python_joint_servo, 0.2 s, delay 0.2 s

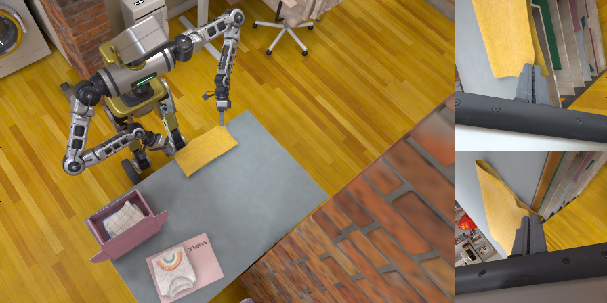R joints 37 42 -83 136 7 -67 -37, 324 -19 18, 54 47 -70, -53 -46 -72, 1. L joints 83 99 -130 137 15 -17 136, 314 269 18, 60 -39 -69, -58 38 -72, 2. Torso joints 436. Base. Camera 964 -306 1546, -30 30 -90, 57 81 8
right.servo_j([0.646, 0.725, -1.444, 2.382, 0.120, -1.170, -0.645])
right.gripper.move(0.001)
left.servo_j([1.441, 1.736, -2.263, 2.393, 0.264, -0.305, 2.382])
left.gripper.move(0.002)
torso.move(0.436)
base.move(0.000, 0.000, 0.000)

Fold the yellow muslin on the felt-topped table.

right.servo_j([0.647, 0.725, -1.444, 2.383, 0.120, -1.171, -0.646])
right.gripper.move(0.000)
left.servo_j([1.442, 1.736, -2.264, 2.393, 0.265, -0.306, 2.381])
left.gripper.move(0.017)
